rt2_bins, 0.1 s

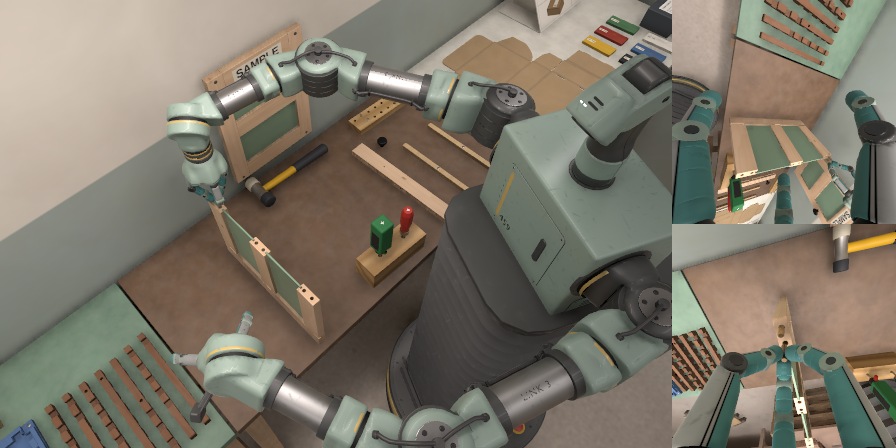R 621 -393 289, 1 2 -100, -96 29 -1, 4, tips 0 -10 146, 9 5 146, -9 5 146. L 669 2 335, 18 -42 -89, 94 -18 28, 142, tips 0 82 147, 72 -42 146, -72 -42 146. Base. Camera 539 349 1233, -14 -52 -84, -95 31 -3

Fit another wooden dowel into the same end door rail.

0 128 128 127 130 129 128 255 128 128 128 128 128 128 128 128 128 128 128 128 128 128 128 0 128 128 128 128 128 128 128 128 128 128 128 128
